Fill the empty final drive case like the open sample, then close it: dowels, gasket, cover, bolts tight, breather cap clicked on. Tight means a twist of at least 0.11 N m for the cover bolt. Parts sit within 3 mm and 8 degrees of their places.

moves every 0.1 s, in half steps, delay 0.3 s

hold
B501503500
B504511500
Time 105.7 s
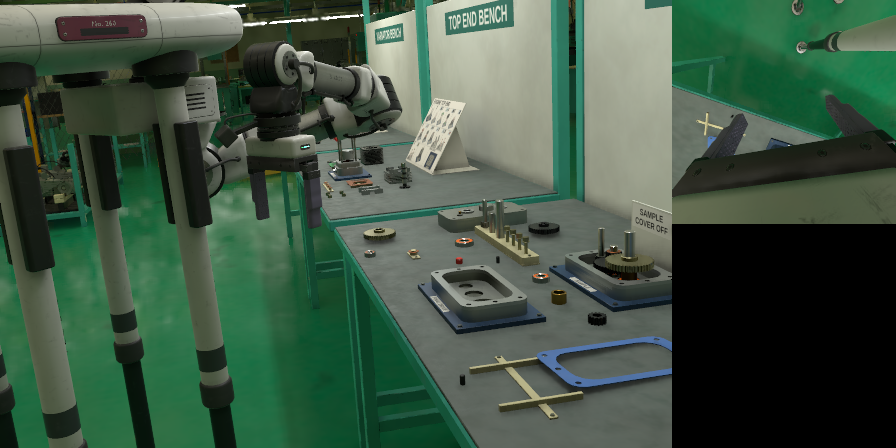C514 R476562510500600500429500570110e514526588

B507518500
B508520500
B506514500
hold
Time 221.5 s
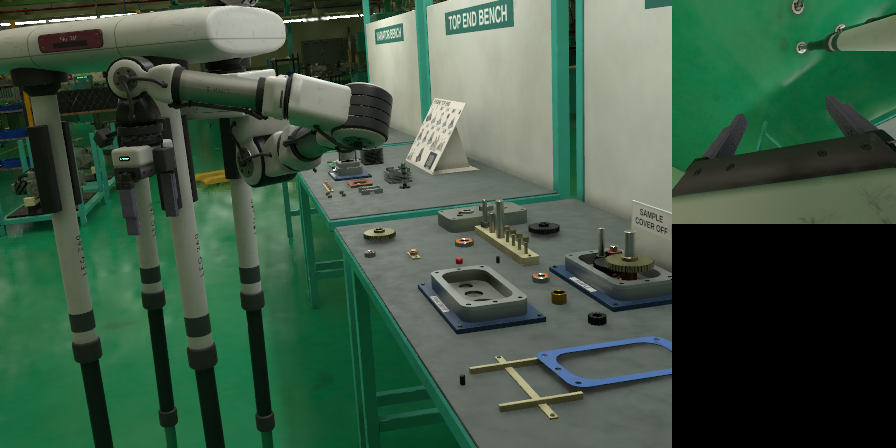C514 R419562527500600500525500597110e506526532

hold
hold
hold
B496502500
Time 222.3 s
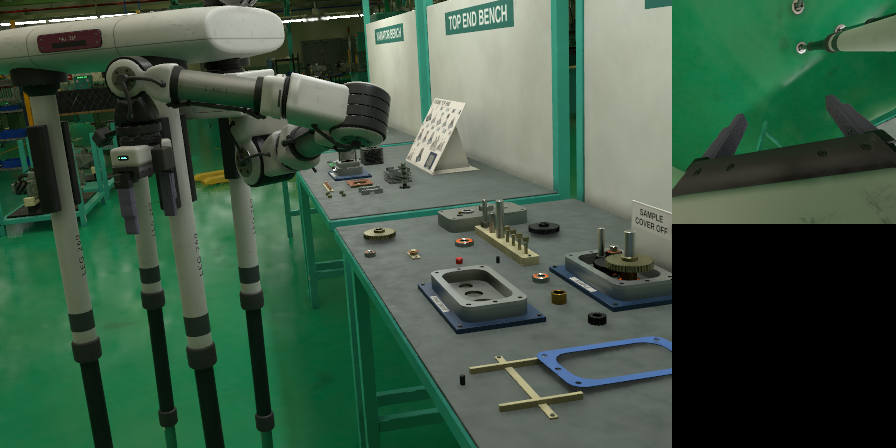C514 R418562527500600500525500597110e504526534

hold
hold
hold
hold
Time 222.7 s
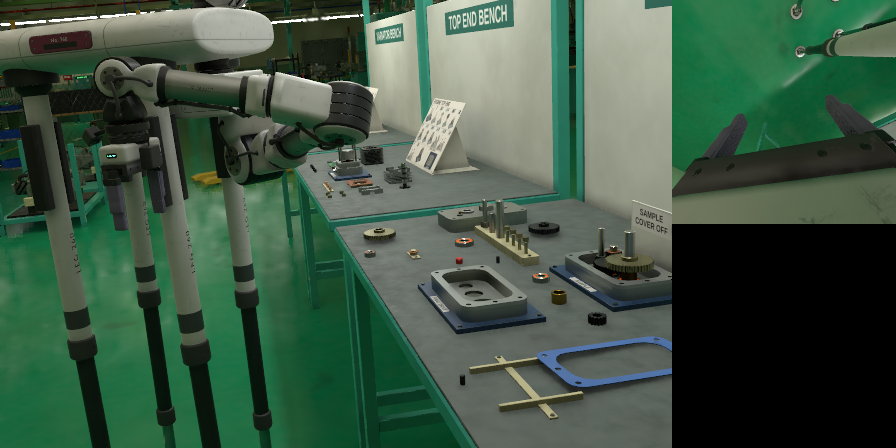C514 R412562533501600500525500597110e500526538

hold
hold
hold
hold
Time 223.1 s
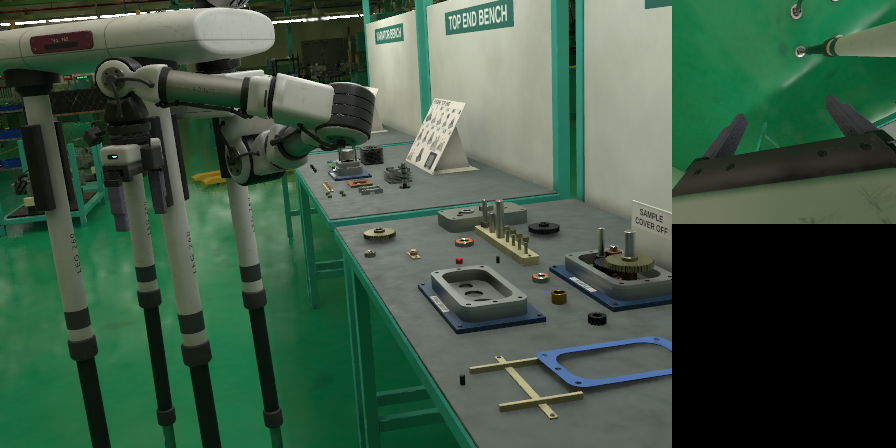C514 R413562533500600500525500597110e500526538

B504498500
B514494500
B522490500
B521490500
hold
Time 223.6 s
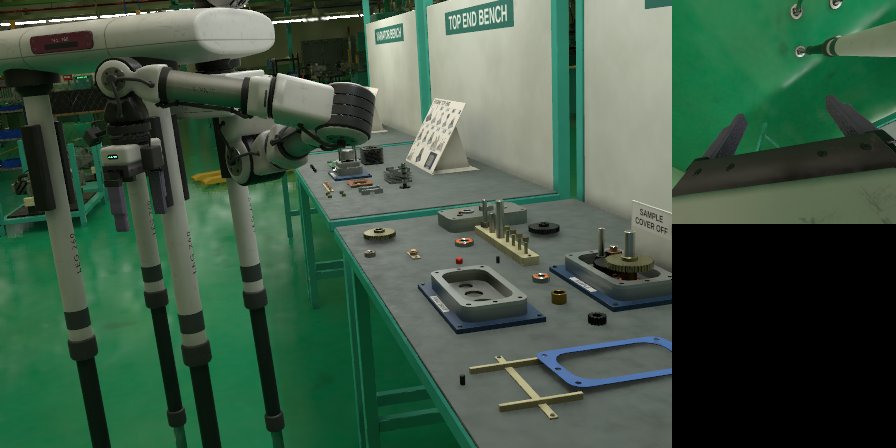C514 R413562532500600500525500597110e501526538

hold
hold
hold
hold
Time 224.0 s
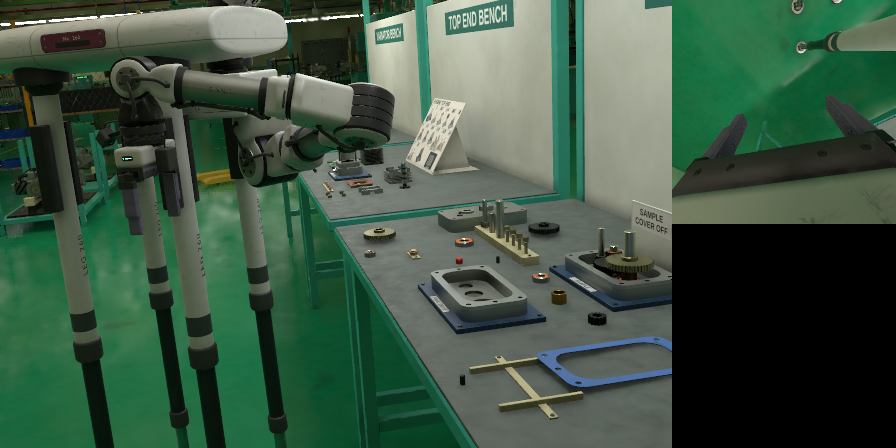C514 R421562526500600500525500597110e507526532

hold
hold
hold
hold
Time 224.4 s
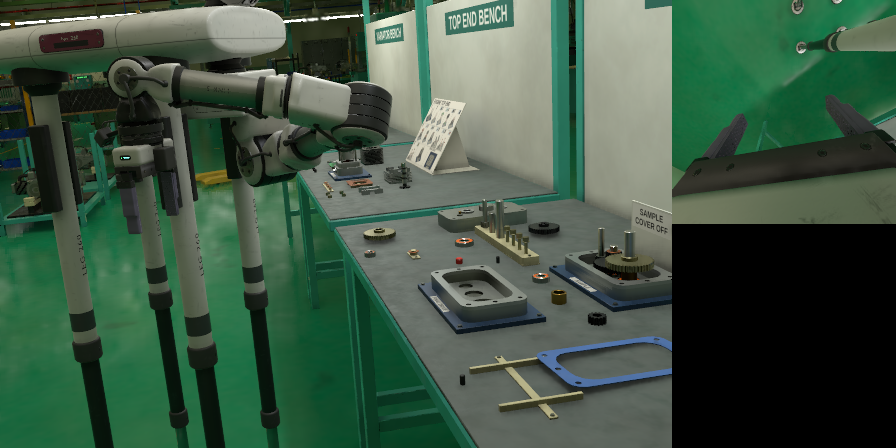C514 R420562527500600500525500597110e507526533

B496501500
B486504500
B477507500
B478507500
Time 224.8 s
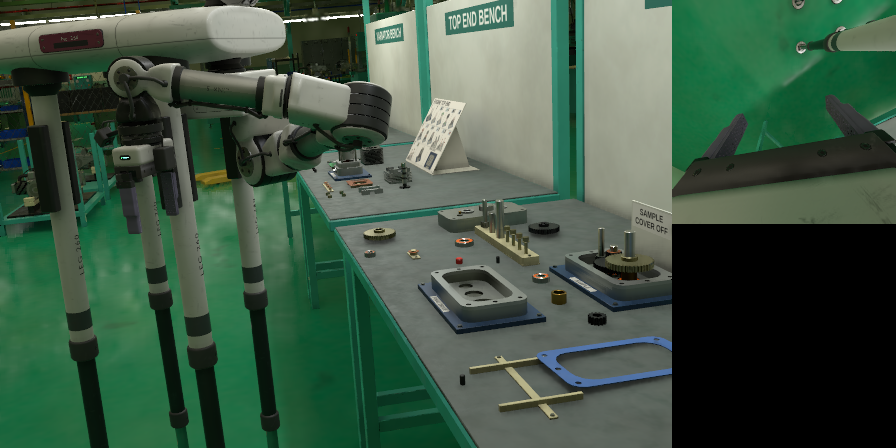C514 R419562527500600500525500597110e507526533

hold
hold
hold
hold
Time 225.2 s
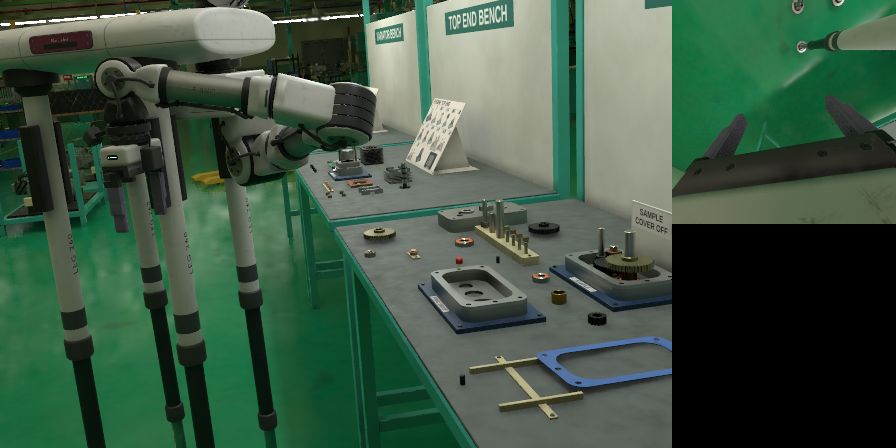C514 R412562532501600500525500597110e500526537

hold
hold
hold
hold
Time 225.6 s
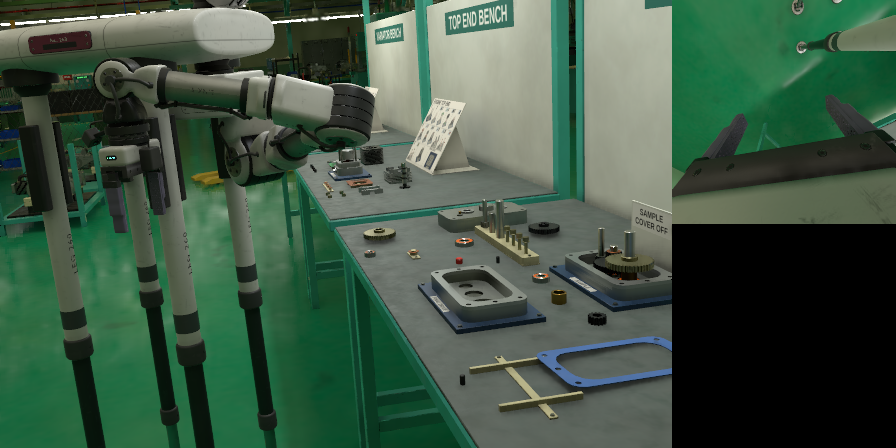C514 R412562532500600500525500597110e500526537

hold
B504498500
B514495500
B521492500
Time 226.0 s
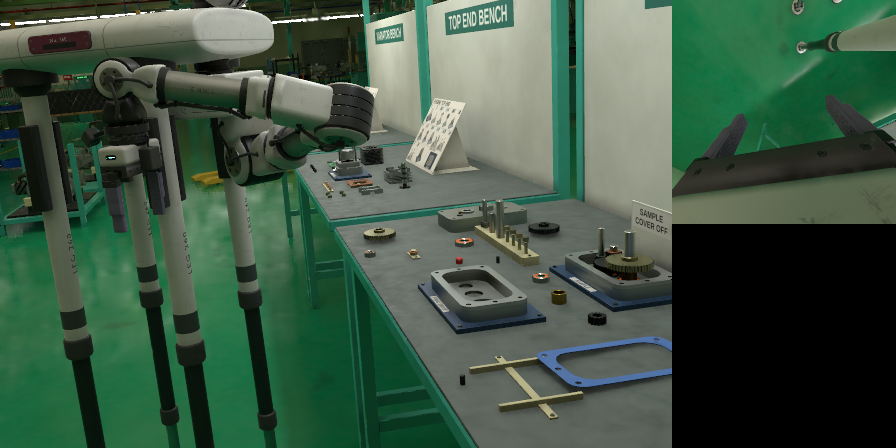C514 R412562532500600500525500597110e500526537

B518493500
hold
hold
hold
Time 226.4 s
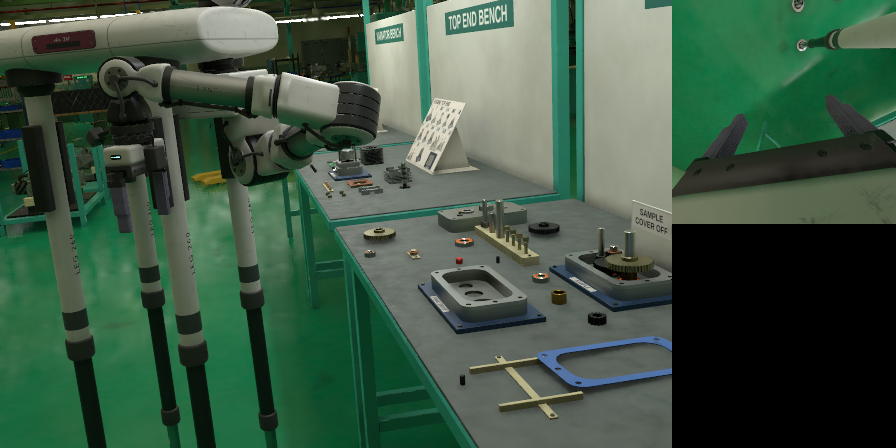C514 R417562529500600500525500597110e504526534

hold
hold
hold
hold
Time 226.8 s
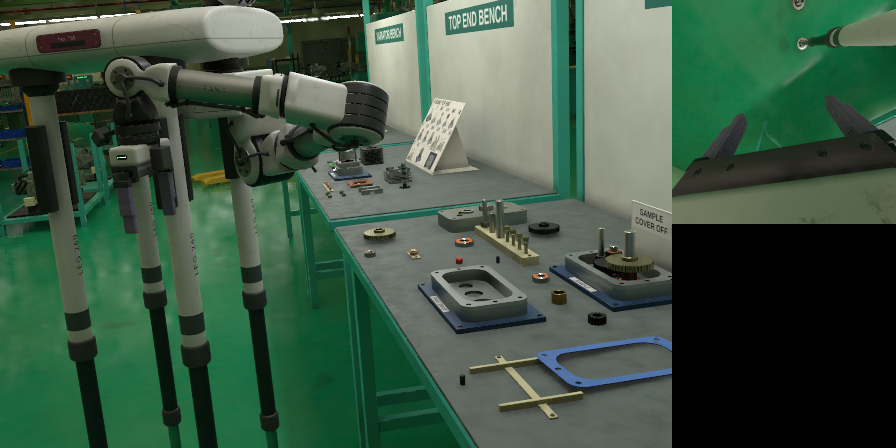C514 R418562527500600500525500597110e506526533

hold
hold
B495503500
B486508500
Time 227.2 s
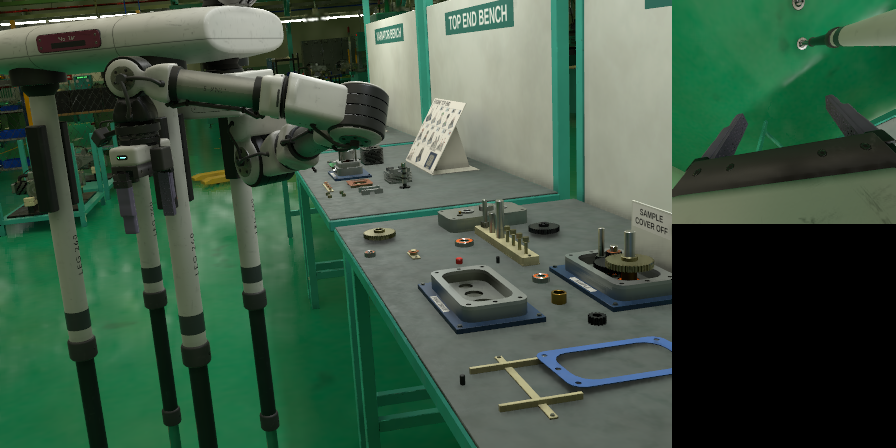C514 R418562527500600500525500597110e506526533

B480511500
B483509500
hold
hold
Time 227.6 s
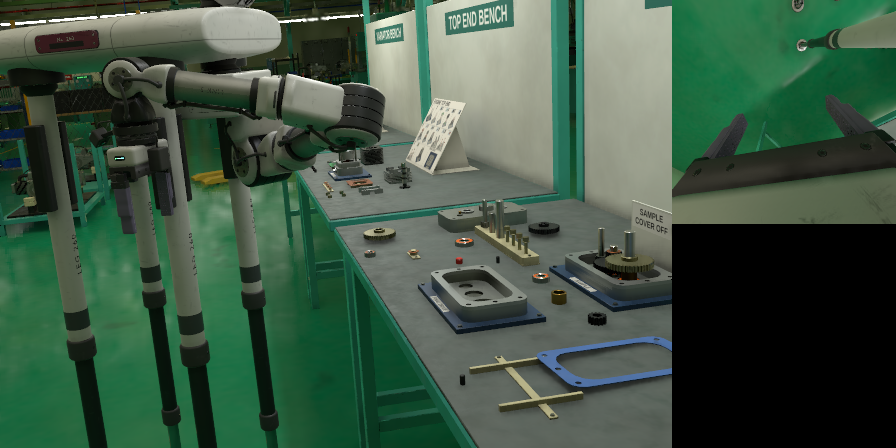C514 R414562531500600500525500597110e502526537

hold
hold
hold
hold
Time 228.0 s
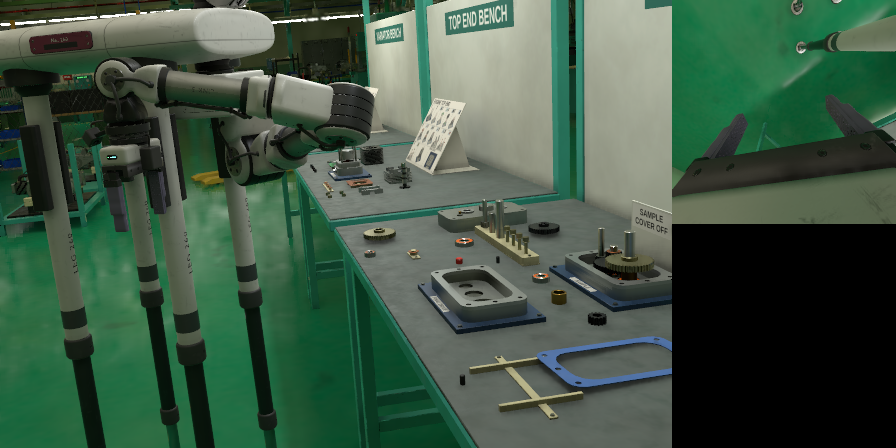C514 R413562532500600500525500597110e500526538

hold
B503498500
B511494500
B520489500
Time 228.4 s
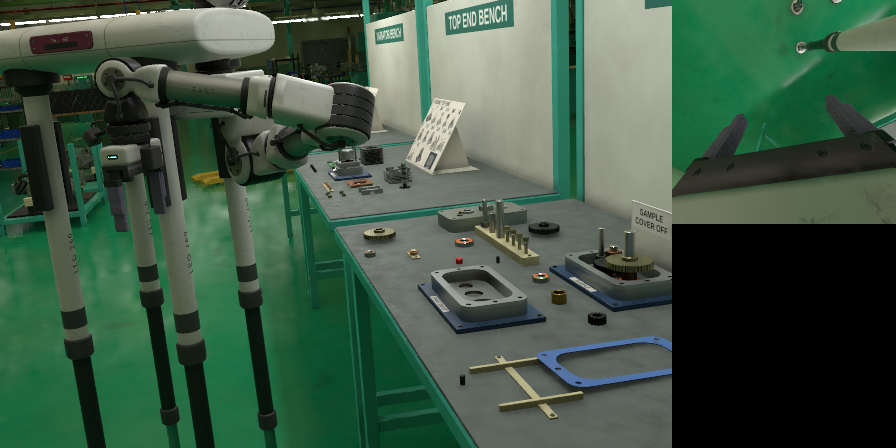C514 R413562532500600500525500597110e500526538

B521488500
B512493500
hold
hold
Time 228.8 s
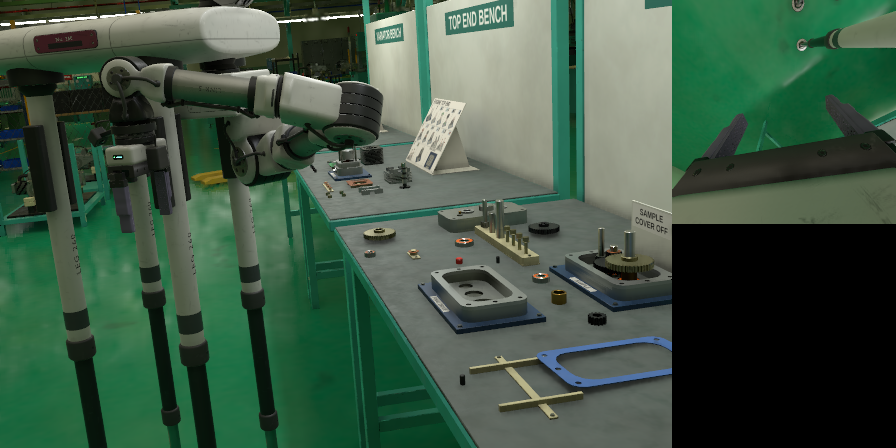C514 R418562528500600500525500597110e504526535

hold
hold
hold
hold
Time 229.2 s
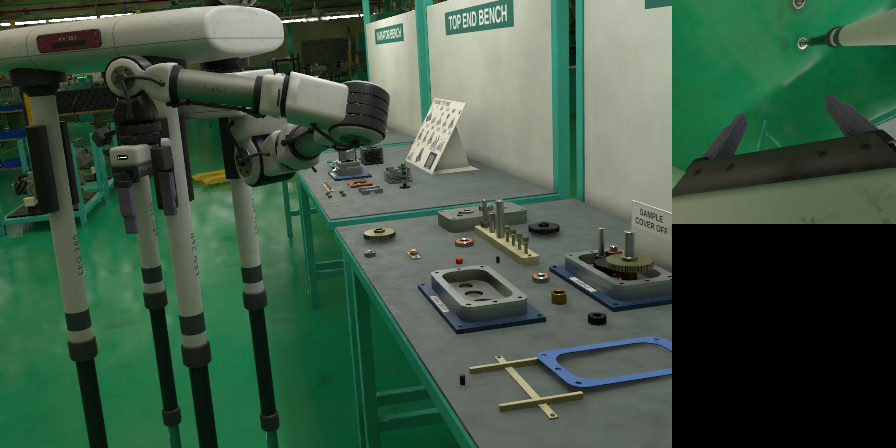C514 R419562527500600500525500597110e506526532

hold
hold
B497501500
B488505500
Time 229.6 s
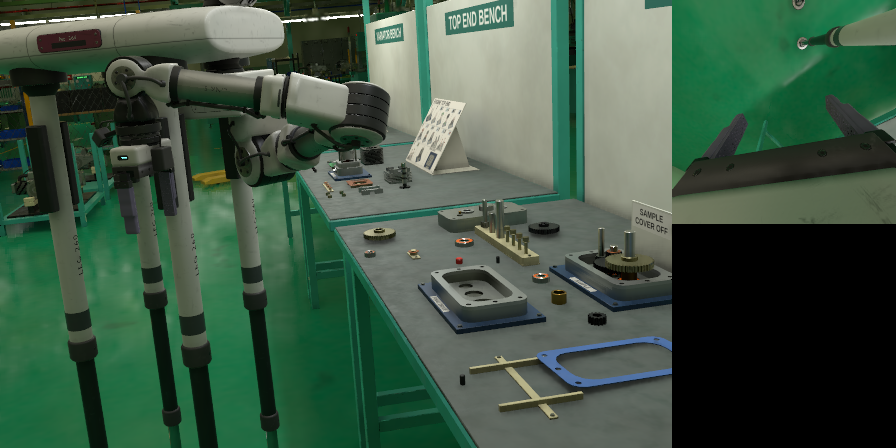C514 R419562527500600500525500597110e506526532

B479508500
B478508500
B487505500
hold
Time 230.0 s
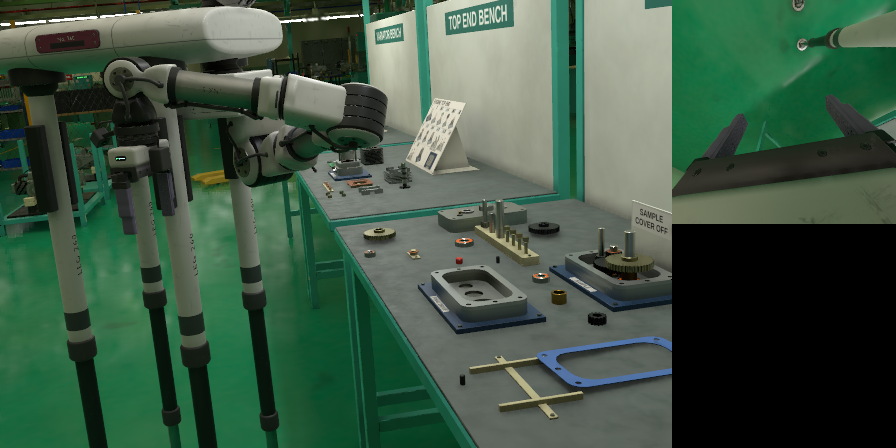C514 R417562528500600500525500597110e504526533

hold
hold
hold
hold
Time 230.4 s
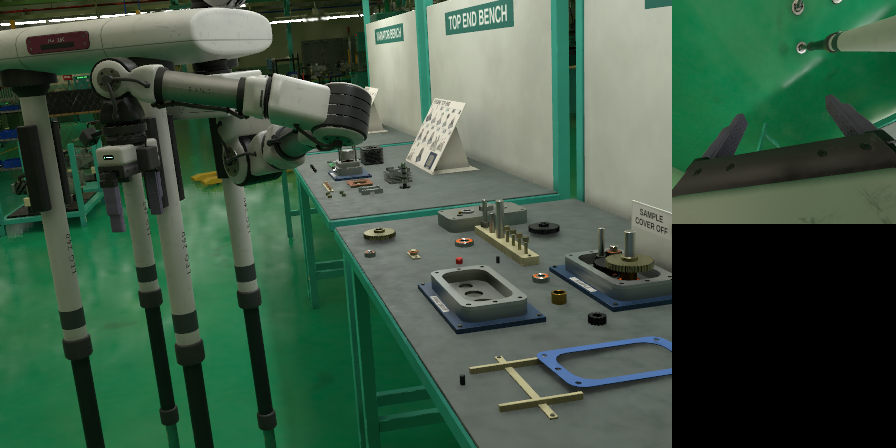C514 R412562532500600500525500597110e499526537

hold
hold
hold
B503499500
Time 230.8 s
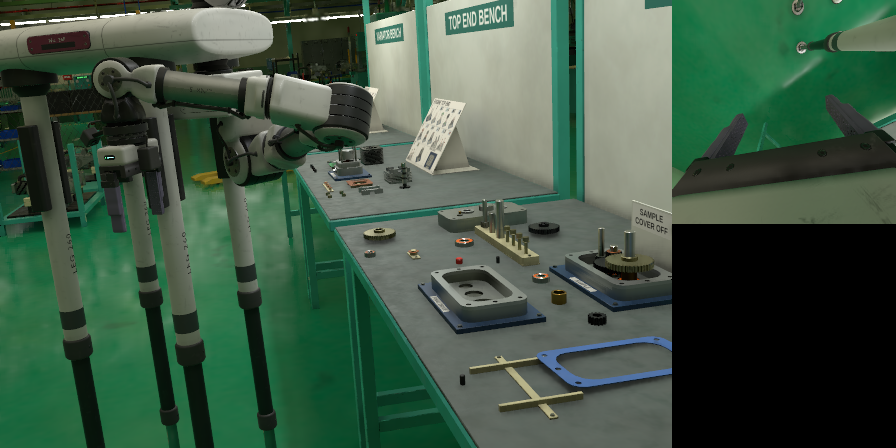C514 R412562532500600500525500597110e499526537

B511495500
B520492500
B521492500
B512496500
hold
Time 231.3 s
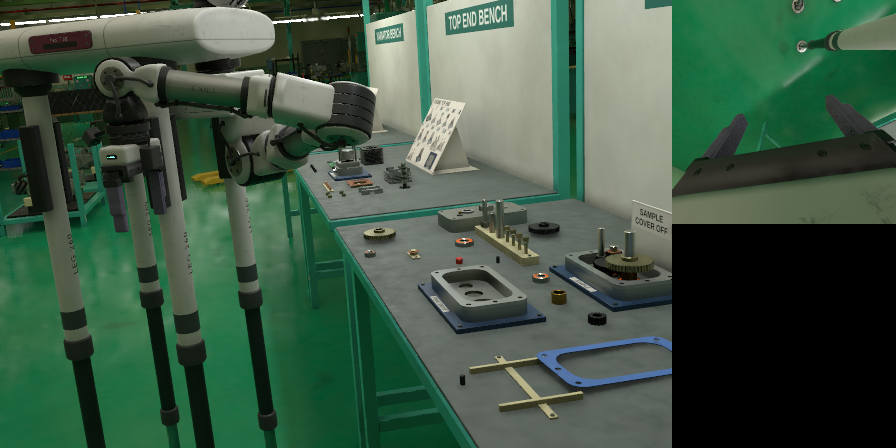C514 R414562530501600500525500597110e501526536

hold
hold
hold
hold
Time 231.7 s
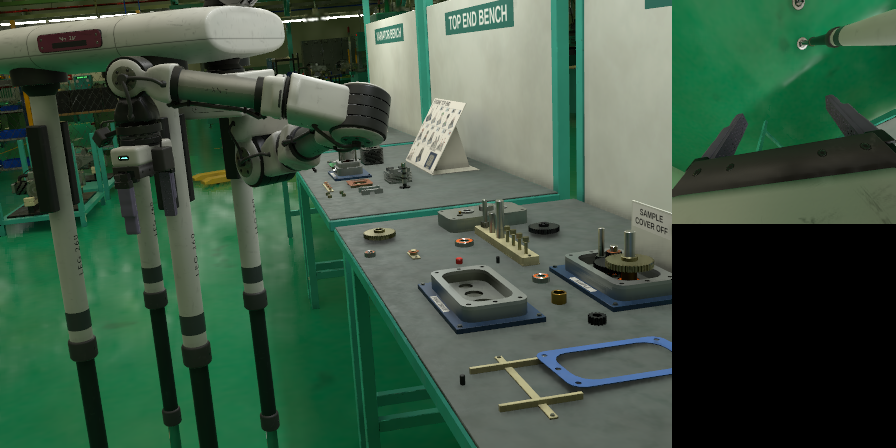C514 R418562527500600500525500597110e506526532

hold
hold
hold
B496500500
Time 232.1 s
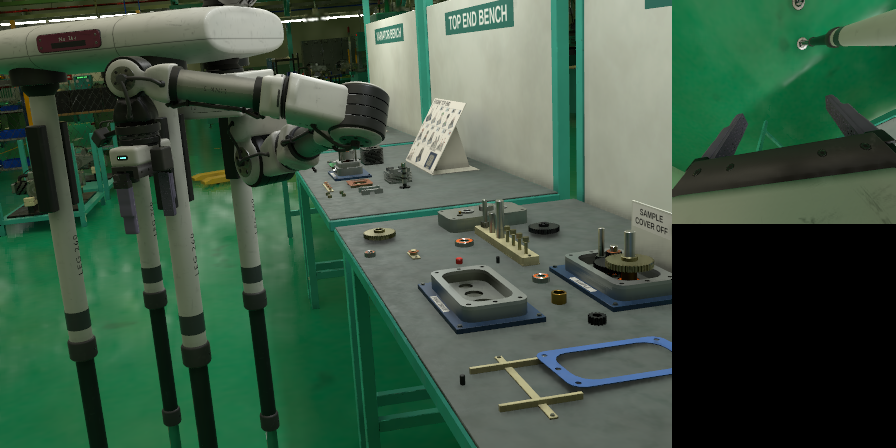C514 R418562527500600500525500597110e506526533

B484501500
B473502500
B470502500
B480501500
hold
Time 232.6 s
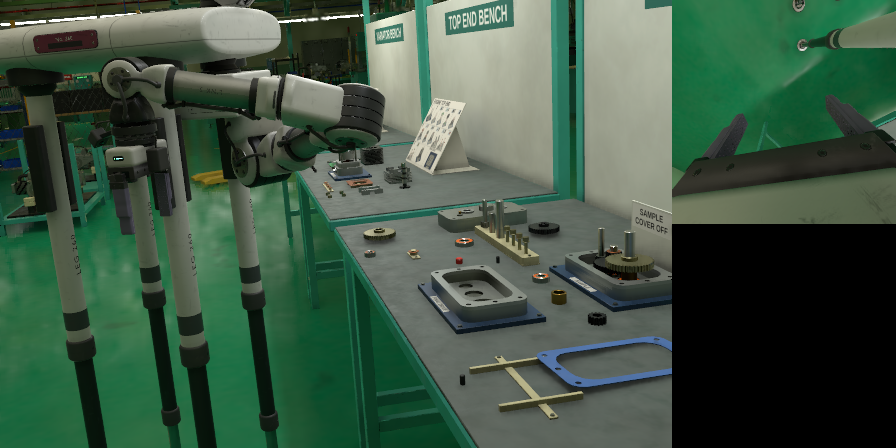C514 R413562529500600500525500597110e500526534

hold
hold
hold
hold
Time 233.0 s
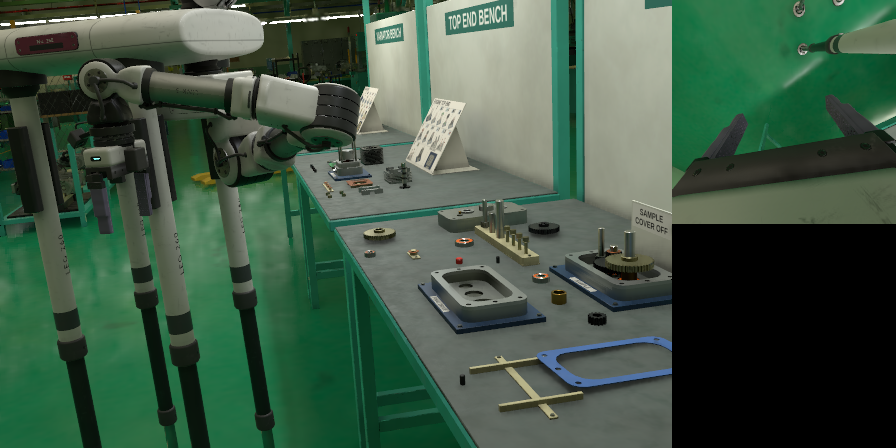C514 R408562531500600500525500597110e495526536

hold
hold
B504498500
B513495500
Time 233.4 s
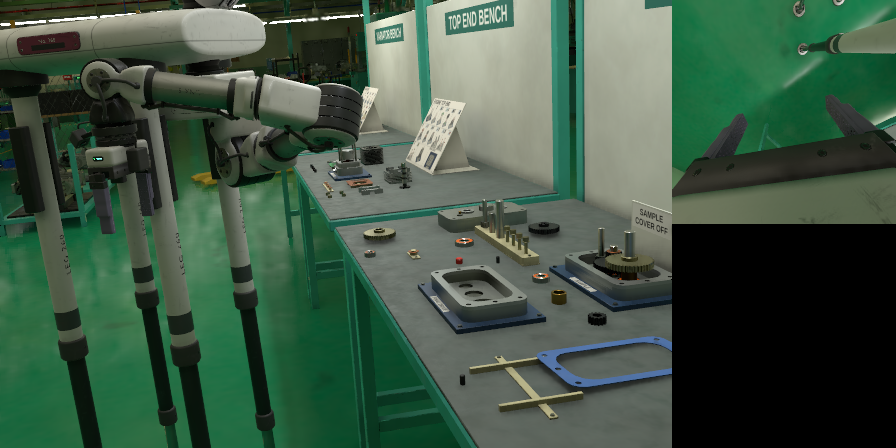C514 R408562530500600500525500597110e495526536

B521493500
B520493500
hold
hold
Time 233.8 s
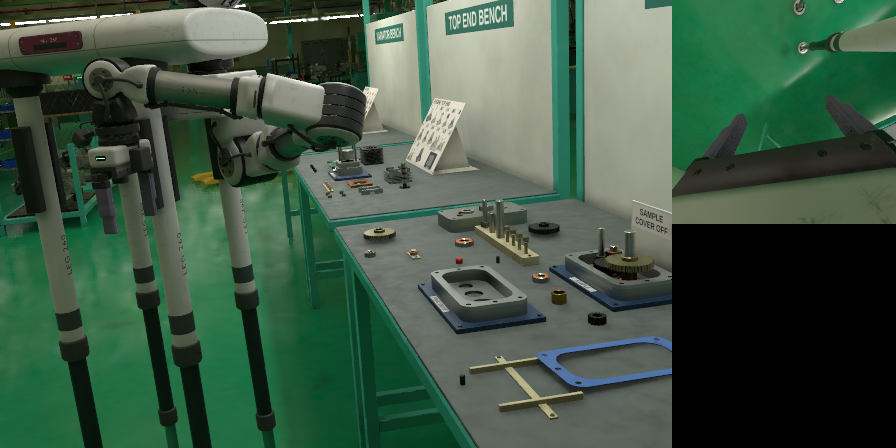C514 R412562528500600500525500597110e499526533

hold
hold
hold
hold
